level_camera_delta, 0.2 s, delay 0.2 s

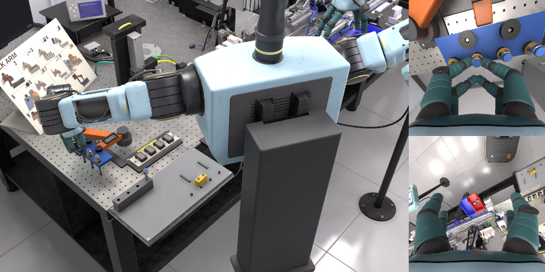R 398 683 1220, 0 100 0, -95 0 -30, 112, tips 19 -66 131, 19 66 131, -19 66 131, -19 -66 131. L -438 1065 1137, 0 100 3, 57 2 -82, 7, tips 18 12 128, 19 -12 130, -19 -4 128, -19 5 128. Base. Camera 1180, 0 67 75, 100 0 0

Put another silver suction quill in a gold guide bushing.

R501500500500500500500 L502513498499500500493t500469479i500547457m500538464r500463465 B500500500
